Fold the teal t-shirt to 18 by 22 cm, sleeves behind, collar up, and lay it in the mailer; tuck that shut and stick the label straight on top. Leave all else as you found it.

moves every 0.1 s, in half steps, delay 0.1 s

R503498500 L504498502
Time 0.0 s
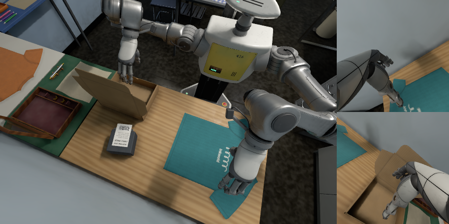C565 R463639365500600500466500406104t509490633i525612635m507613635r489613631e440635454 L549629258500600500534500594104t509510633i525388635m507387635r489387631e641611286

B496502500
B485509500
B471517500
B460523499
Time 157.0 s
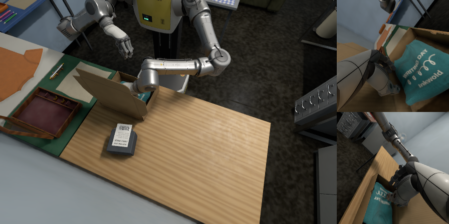C565 R447649401505593463583476450024t515531634i525570636m506571635r488571631e356654461 L447679350475594477588512455046t513480634i525418635m507417635r489417631e562639380

L501530502
L501524502
L501518502
L500512503
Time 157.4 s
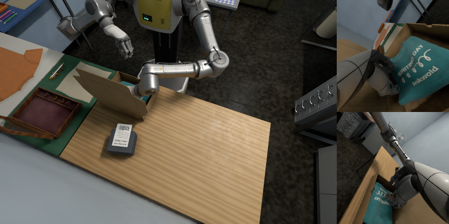C565 R447649401505593463583476450024t515531634i525570636m506571635r488571631e356654461 L447686350475594476588512455047t513480634i525418635m507417635r489417631e562643381

hold
L500500503
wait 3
L501500502
L503504503500502500500
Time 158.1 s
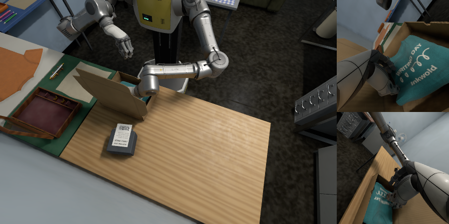C565 R447649401505593463583476450024t515531634i525570636m506571635r488571631e356654461 L447687350475594476588512455047t513481634i525418635m507417635r489417631e562644381

L503506503
L501506502
L500508503
L500508503
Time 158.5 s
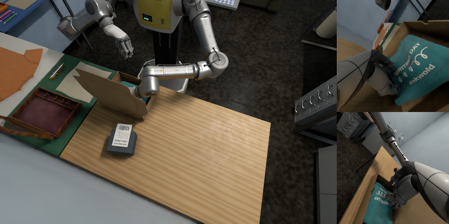C565 R448649401505593463583476450024t515531634i525570636m506571635r488571631e356654461 L447689350475594477588512454047t513481634i525418635m507417635r489417631e562645381

L503508503
L503506503
L501506502
hold
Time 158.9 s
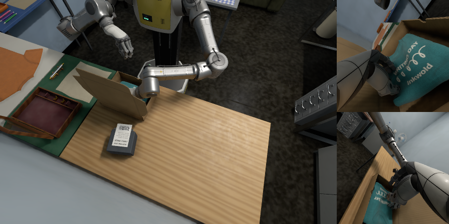C565 R448649401505593463583476450024t515531634i525570636m506571635r488571631e356654461 L447691350475594476588512454047t513481634i525418635m507417635r489417631e562646381

hold
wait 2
L500502503
L500504503
L501504502
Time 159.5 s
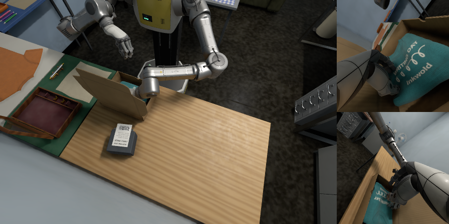C565 R448649401505593463583476450024t515531634i525570636m506571635r488571631e356654461 L447691350475594477588512454047t513481634i525418635m507417635r489417631e562646381

L501502502t500502500i499498500m500498500r500498500
L503502500t500503500
L504500502t499504500i500498500m500498500r500498500
L504498502i500498500m500498500r500498500
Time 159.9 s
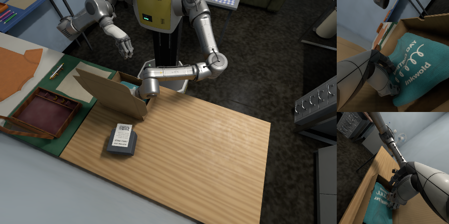C565 R447649401505593463583476450024t515531634i525570636m506571635r488571631e356654461 L448692350475594477588512454049t513482634i525416635m507416636r489416631e562647381

L503498500t499504500i500497500m500498500r500497500
L504500499t499504499m500498500
Lt499504499i500498500m500498500r500498500
L503498500t499504499i500498500m500498500r500498500
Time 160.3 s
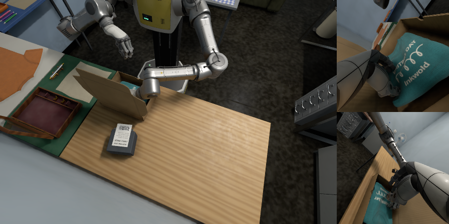C565 R447649401505593463583476450024t515531634i525570636m506571635r488571631e356654461 L448693350475594477588512454056t513486634i525413635m507414636r489413631e562647382

L503498500t499504500i500497500m500497500r500497500
L504498499t499504500i500496500
L504500499t499504500m500497500r500497500
Lt499504500i500497500
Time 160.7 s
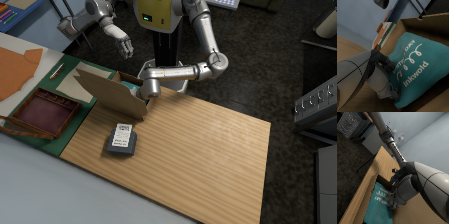C565 R447649401505593463583476450024t515531634i525570636m506571635r488571631e356654461 L449692349475594477588512454062t512489633i525410635m507411636r489410631e563647382

L504498502t499504500i500496500m500497500r500497500
L506498501t499504500
Lt499504500i501496500m500497500r500497500
L503500500t499504500i501497500
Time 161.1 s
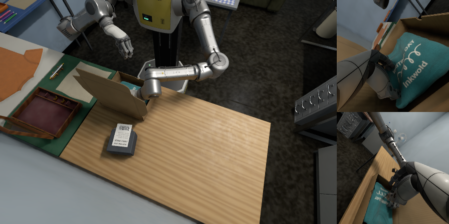C565 R447649401505593463583476450024t515531634i525570636m506571635r488571631e356654461 L450693349475594477588512454070t512493634i525406635m507407635r488406631e563647382

L503500500
hold
hold
Lt500501500
hold
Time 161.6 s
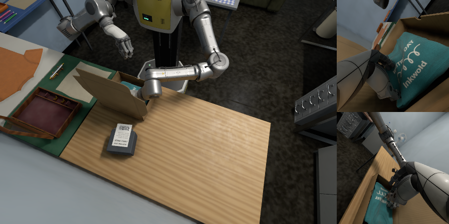C565 R447649401505593463583476450024t515531634i525570636m506571635r488571631e356654461 L450693349475594477588512454072t511494634i525404635m507406635r488405631e564647382

hold
Lt500501500i499500500
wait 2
Li500501500
R501498502500502500500 L501496502t500500501
R498498501500504497500e507516499 L501492502
R497496503500504497500r500501500e515530496 L500486503r500501500
R496496501502506496500e527546492 L501478504t500491499i500504500m500503499r500505500
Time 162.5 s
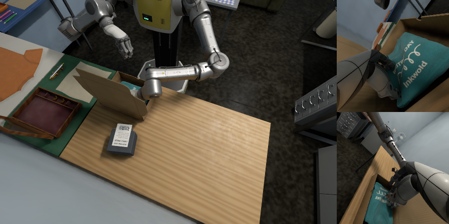C565 R447649401505593463582475448024t515531634i525570636m506571635r488571631e356655461 L450692349475594477588512454071t511493635i524405635m507406635r488405631e564647382

R492496499502508493500t500499500i500501500m500501500e538560490 L501468504t501478498i500512500m500507499r500506500
R489496499504512492500e544566491 L502462506t503463493i499520498m499511498r500504500
R484494500504516489500i500501500m500501500r500501500e549566491 L501456507t502467492i499519498m499511499r500502500
R480492501506518488500t500499500e552564491 L503450507t499491497i500505499m500503500r500499500
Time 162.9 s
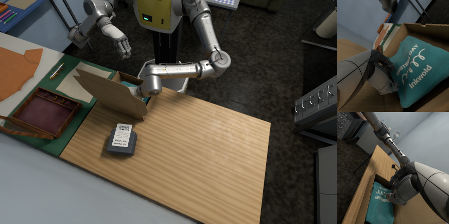C565 R445648401508593465576471442025t515530634i525571636m506571635r488572631e363667459 L450685349475594476588512454030t516464631i524422634m506415634r488410631e564644381

R474494500504520486500t500499500i500501500m500501500e549556497 L506446508499500498500t496515504i501495501m500500501r500504500
R468492498506522485500e532542502 L513442507t495529506i501486502m500495502r500502500
R465490498507524484500t500499500i500501500m500501500r500501500e515526509 L521440507t497517504i501495501m500502501r500507500
R463490499507524484500i500501500e503516513 L525442506t498510501i500496500m500499500r500502500
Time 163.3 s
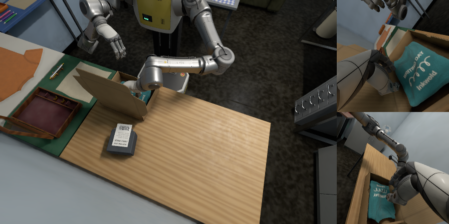C565 R439647400514593467563466430027t515529634i525572636m506572635r488573631e373679459 L453674350475594476588511454046t514478634i525416636m506415635r489413631e566637381

R463490499506524485500t500499500i500501500m500501500r500501500 L528448503t500502500i500501500m500501500r500502500
R466492496506524485500t500499500i500501500 L527456501501498502500t499505500i500496500m500496500r500496500
R468492495506522485500t500499500i500501500m500501500r500501500 L526464500504494502500t500502500i500499500m500499500r500499500
R471494495504518486500t500499500 L524474498511486504500t499504500i500496500m500496500r500496500
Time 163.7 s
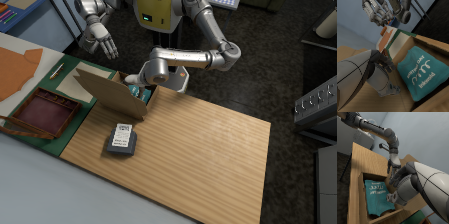C565 R432645399520593469545463419029t515528634i525573636m506573635r488574631e373682461 L458663351475594476588512455053t513484634i525414635m506414635r489414631e571632382

R473496496504516489500t500499500i500501500m500501500 L520476497515478506500t500501500i500499500m500499500r500499500
R475494497504514489500 L520478497516476507500t499504500i500496500m500496500r500496500e522488508
R475494497502514490500t500499500m500501500r500501500 L520478497516476507500t500502500i500498500m500499500r500498500
R475494497502516490500 L522480498516476507500t500502500i500498500m500498500r500498500
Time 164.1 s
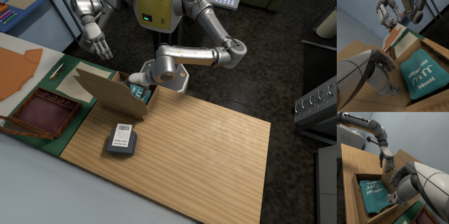C565 R426644398525592469532462413031t515527634i525574636m506574635r488575631e372683464 L463658350474595482594520471059t512487634i525411635m506411635r488411631e577629384

R475496497505516491500t500499500i500501500 L520480497516476507500m501500500
R476496496504514489500 L520480497515476506500
R475494494504514489500t500499500m500501500r500501500 L519480498515476506500
R475494497504514489500 L520482497516476507500t500499500i500501500m499501500r500501500
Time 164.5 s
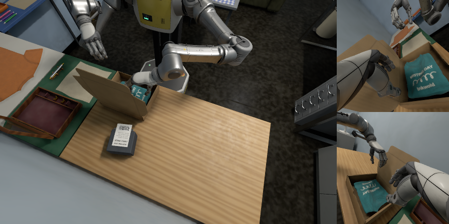C565 R421644397529591469519463409033t515527634i525575636m506575635r488576631e372684466 L467655349472595489596527491061t512488634i525410635m507411635r488410631e583627386

R475494497504514489500t500499500 L520482497516476507500i500501500m499500500r500502500
R475496497502516490500 L520482497516476507500t500493499i500504500m500502500
R476496496504516492500t500499500i500501500 L520482497516476507500t500499500i500502500
R478496498505514491500 L520484497516476507500m500501500
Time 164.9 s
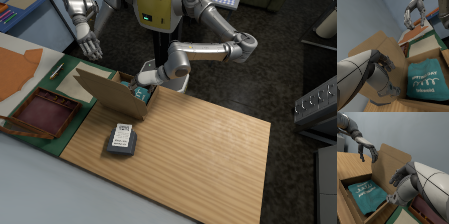C565 R415643396533589468505465407034t514526634i525575636m506576635r488576631e371685467 L471651348468595495594532513055t513484634i525413635m507412635r488411631e589626389

R478494498504514489500t500499500m500501500r500501500 L519486498515476506500t500501500m500501500r500501500
R476496496504514489500e486498508 L519486498515476506500
R476496496504514489500t500499500i500501500m500501500e474490516 L519486498516476507500i500501500r500501500e518488513
R478496498504516489500e482492512 L520486497516476507500r500501500
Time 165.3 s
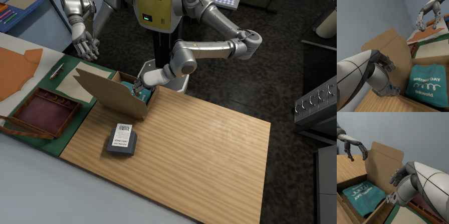C565 R410642394537587468491469405036t514525634i525577636m507577635r488577631e368684468 L476648347463593501587534536055t513485634i525413635m507413635r489412632e595623393

R480496498502516490500t500499500m500501500r500501500 L520484497515476506500t500499500r500501500
R482496497502514490500 L519488498515476506500
R481496495504514489500i500501500 L519488498516476507500r500501500
R479498496504514489500 L519488498516476507500t500494500i500504500m500502500r500501500
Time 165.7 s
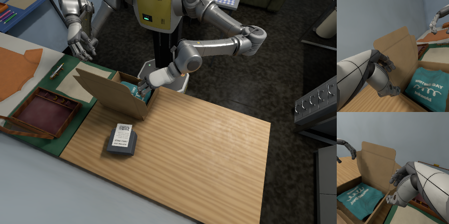C565 R406641393540585466480472406037t514524634i525577636m507578635r488578631e368683469 L480645346458591505578533553054t513484634i525414635m507413635r489413632e598621396

R479498496504514489500t500499500 L520490497515476506500t500499500i500502500r500502500
R482496497504516489500e485490510 L519490498515476506500i500500499r500501500
R483496495504516489500m500501500r501501500e474484516 L517490496516476507500t500501500i500499500m500501500r500501500
R483496498502514490500e485490510 L517490496516476507500i500500501m500501500r500501500
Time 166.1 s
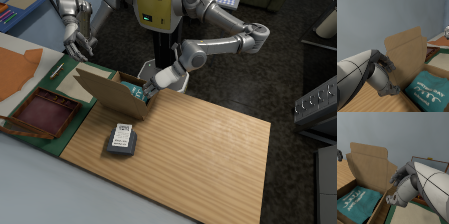C565 R402641391543583464466478409039t514523634i525578636m507578635r488578631e365682471 L484643345452587508563528572051t513483634i525415635m507415635r489415632e603620400

R485498497504514489500t500499500i500501500m500501500r500501500 L519492498515476506500i500500501
R485498494504514489500 L519494498515476506500t500494500i500504500m500502500r500501500
R486498496504514489500t500499500m500501500r500501500 L517494496516476507500t500499500i500502499r500501500
R486498496504514489500e488488507 L516494497516476507500m500501500
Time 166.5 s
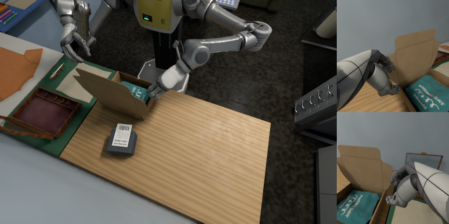C565 R399641390546580462456483412040t514523634i525579636m507579635r489579631e365681471 L487642344447584509550523584046t514480634i525418636m507417635r489416632e605620402

R486498496504516489500t500499500i500501500r500501500e477482513 L517494499515476506500t500501500m500501500r500502500
R487498497504516492500e487488506 L517494499513476507500r500501500
R489498496502514490500t500499500m500501500e497494497 L516496497515476506500r500501500
R491498495504514489500e496494498 L516496497516478507500t500494499i500503500m500502500
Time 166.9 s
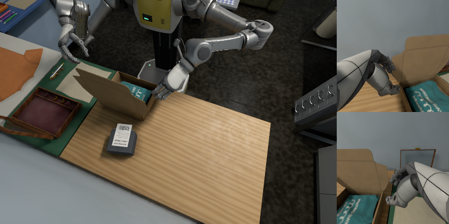C565 R396640389548578459445490417042t514522634i525580636m507580635r489580631e362679472 L491641343440580508532514594047t513481634i525418635m507418635r489417632e607620404

R491498495504514489500t500499500r500501500e494492499 L516496497515480506500t500499500i500501500m500501500r500501500
R493498498504512492500 L513496500512480506500
R496498498502510493500 L510498500511482504500r500501500
R496498498501508494500e496494501 L510500500508486504500
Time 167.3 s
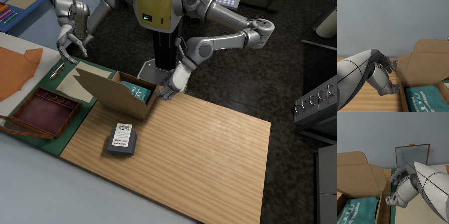C565 R395640387549576457437497422043t514521634i525580636m507580635r489581631e361678472 L494640342436576507517505598044t514479634i525419635m507419635r489418632e609620405

R496498498502506496500e488488507 L507500499507490502500
R497498500502504496500e485486510 L504498502504494502500
Re486488508 L503496503504496502500
hold
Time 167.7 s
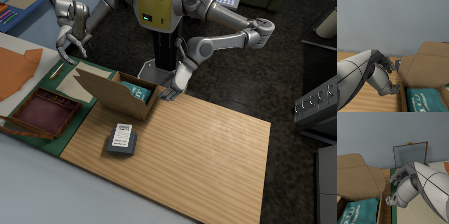C565 R394640386550574456434500425043t514521634i525580636m507580635r489581631e360676473 L495640341434575506510501600044t514479634i525419635m507419635r489418632e609620406

hold
hold
R497498497 L497498497
R495498494 L497498493t500499500i500501500r500501500
R493496488499502498500 L494496487498500501500
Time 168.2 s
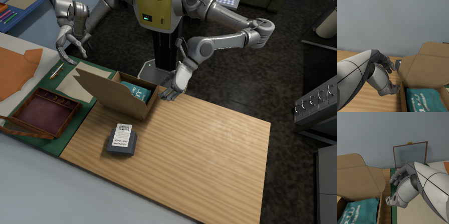C565 R394640386550574456434500425043t514521634i525580636m507580635r489581631e359675473 L495640341433574506509500600044t514479634i525419635m507419635r489418632e609620406

R491494482 L492496481
R489494473497500497500 L490496475500500503500
R486496470m500499500r500499500 L491494469501498504500m500501500
R486496467496500498500 L489494468
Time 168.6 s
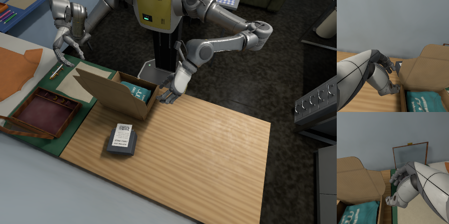C565 R392639381551573455434500425043t514521634i525580636m507581635r489581631e359674471 L494640336433574506509500600043t514479634i525420635m507419635r489419632e607621403

R486494467496500498500t500501500 L488494469500500503500i500501500r500501500
R485494468496500495500 L489496470499500506500t500496499
R486496470496500495500i500499500 L489496470t500499500m500501500
R489498473 L492496473498498504500t500497500
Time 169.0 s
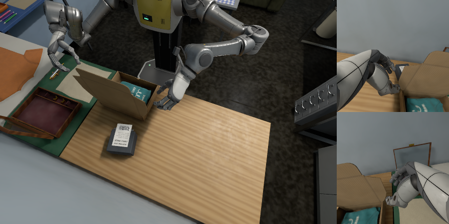C565 R389639373553571454434501425042t514522634i525580636m507580635r489580631e361673468 L491639328430571507509500600040t514477634i525420635m507420635r489420632e602624398

R488498476496500498500r500499500 L492496478499498506500t500501500
R489498480495500497500 L493496482t500501500
R491498482t500501500m500499500 L492496483501500504500t500501500r500501500
R493498485497502497500 L494498487499500506500t500497500i500501500
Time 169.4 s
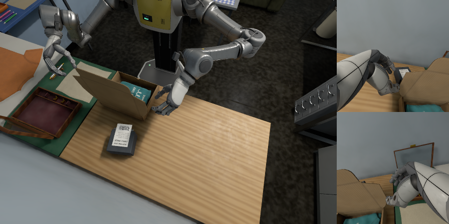C565 R387638368555569453434500424041t514522634i525579636m507580635r489580631e361673467 L489639323428569506509500600040t514477634i525421635m507421635r489420632e599626397

R496498488496500495500i500498500m500498500r500498500 L495500491t501491499i500504500m500502500r500502500
R503500487495498497500t500502500i500497500m500499500 L490502498500502503500t500499500i500502500
R512506486496498498500t501510498i499493498m500497499r500498500 L481504502501504504500t500494499i500503500m500503500r500502500e486504488
R523508484497496497500t500502500i500499500m500498500 L471508505499504506500t499503500i500500501m500501500
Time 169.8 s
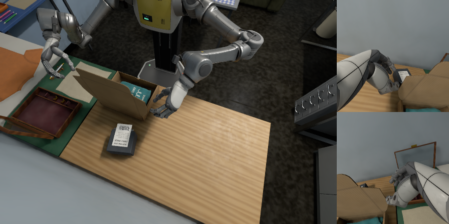C565 R386639364557566451435500424038t514523634i525577636m507578635r489578631e363673465 L488639321426567507509500600033t515472633i525423635m506422635r489422632e598627395

R530510483497496497500t500506499i500496499m500497499r500497500 L466510509t500496500i500502500m500501500r500503500
R530510486497498497500t501517496i499489498m500494499 L466510512500502503500t501483496i499510498m500505499
R528510490t500499501i500499500m500498500r500497500 L470508514t500500501i500503500m500503500r500503500
R523508494t499496501i500502501m500501501r500497500 L476506512t499502501m500501500r500503500
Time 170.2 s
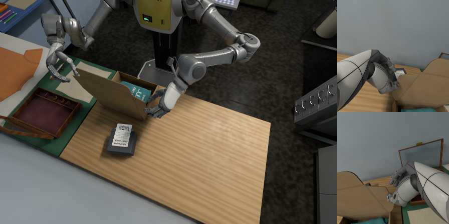C565 R393641360559564451437500423017t517537632i524567634m507572634r489575631e367676462 L480641322424565509512500599018t517463632i524430634m506426635r489425632e594630393

R521506494t499503500i500498500m500498500r500496500 L479506512t500495499i500504499m500503499r500504500
R516504495t500498501i500501501m500499501r500499500 L483506511t500501500i500502500m500502500
R513504497m500499500r500498500 L486504508t500497499i500503499m500501500
R510502500t500506498i500496499m500497499 L491502508t500490497i499507499m500503500
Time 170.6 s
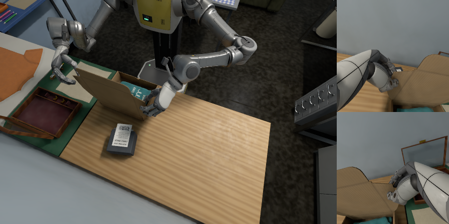C565 R396643358559564451436500423019t516535633i524569635m507572635r489571631e369677461 L476643324424565509512500599016t516463633i524432634m506429634r489429632e592632392

R506500501t500500501i500499500m500498500 L492500506t499503502i500499501m500501501
Rt500504499i500497499m500499500 Lt499498500i500501500m500501500
Rt500510497i499494498m500497499 Lt498509502i501496501m500500501
Rt500497500i500501500m500499500
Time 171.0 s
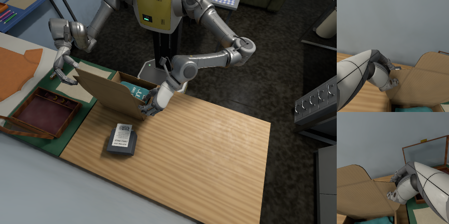C565 R398643358559564451436500423017t516535633i524567635m507570635r489570631e369678460 L475644325424565509512500599014t516462633i524433635m506430635r489429632e591633391

Rm500500501
Rt499494502i501504502r500498500 Lt500499500i500501500m500502499r500502500
R501500502500498500500 L501498504r500503500
Rt500505499i500498499m500498499r500496500 L501498504501502502500t500493498i500503499m500502499r500504500
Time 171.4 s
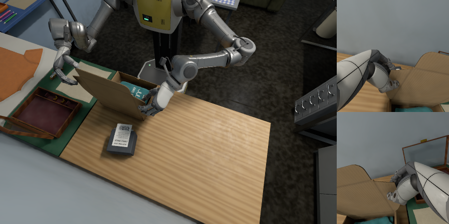C565 R398643358559564451436500423020t516533634i525569635m507569635r489570631e369678460 L475643325424565509512500599020t516468634i525431635m506431635r489430632e591633391

Rt500501501i500497500m500496500 Lt500499500i500502500m500502500
Rt499500500i500499500m500499500 L500498503i500499500m500499500
Rt500503500i500498500m500499500 Lt500498500i500501500m500499500
Rt500501500i500498500m500499500 Lt500500501m500502501
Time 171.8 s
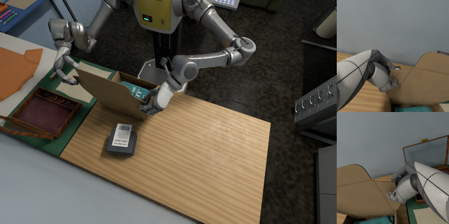C565 R398644357560564452437500422016t516535634i525567635m507567635r489566631e369678460 L475643325424564510513500599015t516465634i525433635m506433635r489434632e591633391

R500498503498500501500t500503500 Lt499500500i500500501m500500501
Rt500499500 Lt500496499i500502500m500502500
Rm500499500 Lt500500501i500501500
Rt500501500i500498500m500498500r500498500 Lt500498499m500502499r500502500
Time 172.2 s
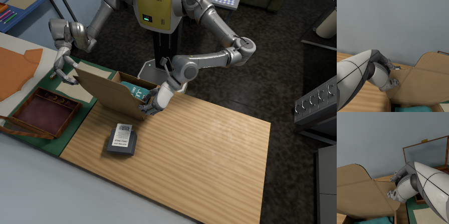C565 R398644357559564452437499422013t516536634i525565635m507565635r489566631e369678460 L475644325424564510513500599012t516463634i525435635m506434635r489434632e591633391

Rt500502500i500499500m500499500 Lt500502501m500501500
Rt500507498i499497499m500498499 Lt500499500
Rt500501500i500499500m500499500 Lt500495499i500502499m500501500
Rt500502500i500498500m500499500 Lt501490497i499505499m500502499
Rt500504499i500497499m500498499 Lt501490497i499505499m500503499
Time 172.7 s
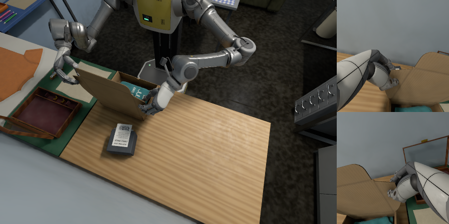C565 R398644357559564452437499422006t517540633i524562635m507564635r489564631e369678460 L475644325424564510513500599010t517461634i525436635m506435635r489436632e591633391

Rt500500501i500499500m500498500r500498500 Lt500493498m500502499r500504500
Rt500499500m500499500 Lt500496499m500501500r500502499
Rt500503499i500498500m500499500r500496500 Lt500496499r500503499
Rt501509497i499495498m500498499r500498499 Lt500495498i500502499r500503499
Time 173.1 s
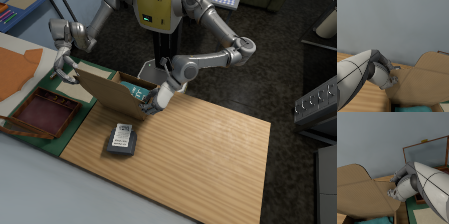C565 R398643357559564452437499422005t517541634i525561635m507562635r489563632e369678460 L475644325424564510513500599001t518456633i524440634m506437634r489436632e591633391

Rt500507498r500498499 Lt500495498r500502499
Rt500506498r500498499 Lt500494498m500502499r500503499
Rt500507498m500498499 Lt500494498
Rt500507498 Lt500494499r500502499
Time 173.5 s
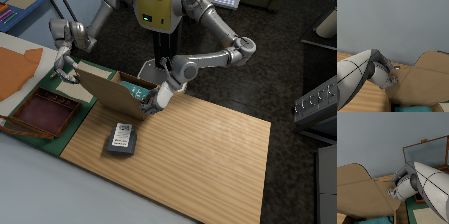C565 R398644357559564452437499422001t517543633i524558634m507561635r489563631e369678460 L475644325424564510513500599001t518456632i524440634m506437634r489436632e591633391

Rt500507498 Lt500494499
Rt500507497i500497499 Lt500494498
Rt500507497 Lt500494498i500503500m500502500
Rt500507497 Lt500494498
Rt500507498 Lt500494498m500503499
Rt500507498 L500498503500498500500t500493498i499504499
R501498504502504499500t500507498 L498498504500494500500t500496499i500502499m500502499r500501500
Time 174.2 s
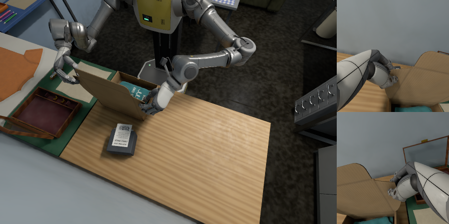C565 R398644357559564452437499422000t517543633i524558634m507561634r489562631e369678460 L475643325424564510513500599000t518455633i525440635m507438635r489436631e591633391

R502498506502508499500t500507498 L499498506500492500500t500496499
R503498507500510500500t500507498 L501498507500490500500t500496498
R505498509499510498500t500507498 L500498510500490500500t500496498r500502499
R505498509499512498500t500507497 L502498512499488498500
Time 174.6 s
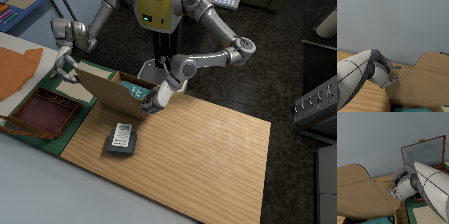C565 R398643358557564449433500426000t517543633i524558634m507561634r489563632e370679460 L475643326423564505506500600001t518456633i525441634m507437635r489435632e591635391

R508498509500512500500t500507497m500497499 L500498513499486498500
R508498509502514499500t500507497 L500498513500486500500t500495499r500501500
R508498509502514499500t500507498 L498498514501486502500t500493498m500503499
R509498508500514500500t500508498i500498500 L497498515500486500500t500492497i499503499r500502499
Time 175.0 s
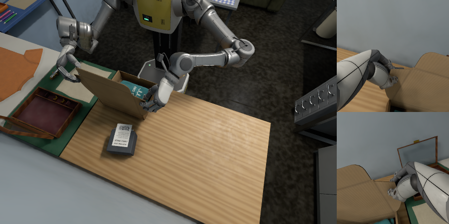C565 R399644359553564444427500432000t517543633i524558634m507561635r489563632e372680459 L475643327424564498497500600001t518456633i525441634m507437635r489435632e591636392

R510498510500516500500t500508498 L497498515500486500500t500492497m499504499r500503499
R513498510500516500500t500507497 L494498515500484500500t500493498
R515498509500516500500t500507498i499497499 L493498516501484502500t500493498
R515498506500516500500t500507498 L491498518501484502500t500493498m500505498
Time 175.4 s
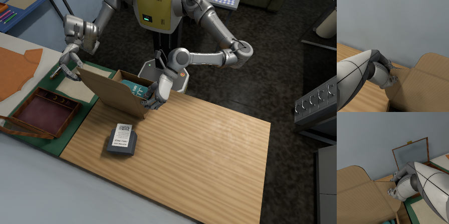C565 R400643361544564438419500442000t518544633i525558635m507562635r489564632e375681457 L476643329425565488484501599000t518455633i524440634m506436635r488434632e590639391

R515498506500516500500t500507498r500495498 L491498518500484500500
R518498506502516499500t500506498e516496487 L488498517500486500500e478502489
R519498505500516497500t500506498 L487498518501486502500
R518500503499514498500t500506498i500496499m499495499r500496498 L487498518501486502500t500494498i499505499
